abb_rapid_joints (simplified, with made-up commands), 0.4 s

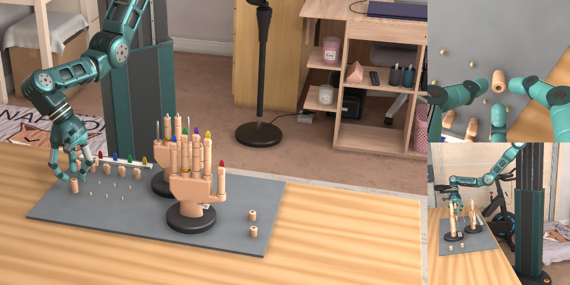R joints 63 35 61 39 -103 83, 357 -417 920, 0 0 -100, -76 -65 0, 28, tips 0 -22 153, 19 11 153, -19 11 152. Torso joints 789. Base. Camera 1778 -823 1792, -76 44 -48, 50 87 1
MoveAbsJ [62.7,35.3,60.9,39.0,-102.7,82.9], v10, fine, tool0;
g_MoveTo 28.1;
Set_thumb [0.0,-22.3,152.6];
Set_index [19.2,11.1,153.0];
Set_middle [-19.4,11.2,152.4];
Set_torso [789.4];
Set_base [0.0,0.0,0.0];

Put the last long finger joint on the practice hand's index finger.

MoveAbsJ [62.9,35.8,55.3,38.8,-99.1,79.2], v60, fine, tool0;
g_MoveTo 27.7;
Set_thumb [0.0,-22.4,152.6];
Set_index [19.4,11.0,152.9];
Set_middle [-19.3,11.0,153.2];
Set_base [-0.1,0.0,0.0];
